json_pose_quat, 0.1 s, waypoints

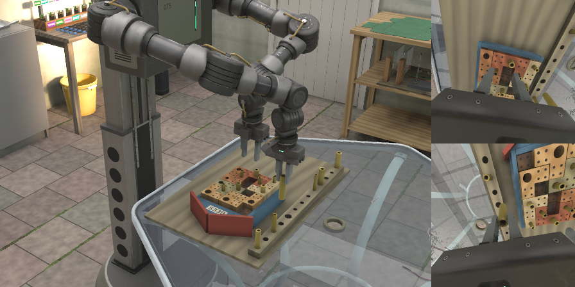R 549 -29 897, 1 0 -100, -100 2 -1, 20. L 381 50 888, 0 0 -100, 100 -2 0, 39. Base. Camera 1184 -1312 1772, -50 72 -47, 82 57 1
{"right": {"position": [0.549, -0.029, 0.897], "rotation": [0.004, -0.700, 0.714, -0.003], "gripper": 0.020}, "left": {"position": [0.381, 0.050, 0.888], "rotation": [0.001, 0.714, 0.700, 0.001], "gripper": 0.039}, "base": [0.000, 0.000, 0.000]}

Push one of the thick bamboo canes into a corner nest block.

{"right": {"position": [0.467, -0.078, 0.906], "rotation": [0.002, -0.702, 0.712, 0.000], "gripper": 0.000}, "left": {"position": [0.429, 0.130, 0.890], "rotation": [0.002, 0.717, 0.697, 0.002]}}
